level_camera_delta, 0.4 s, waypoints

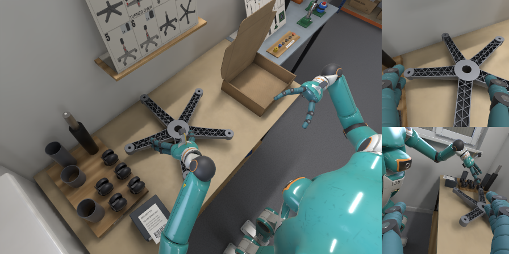R 424 668 488, -73 24 -64, -68 -28 67, 126, tips 0 -75 146, 12 74 147, -12 74 147. L -25 722 383, -39 59 71, 91 13 39, 126, tips 0 75 145, 12 -74 147, -12 -74 147. Base. Camera 943, 5 86 51, 100 -6 0

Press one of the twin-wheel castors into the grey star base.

R500499500500500500500 L513519491494486480500 B500500500
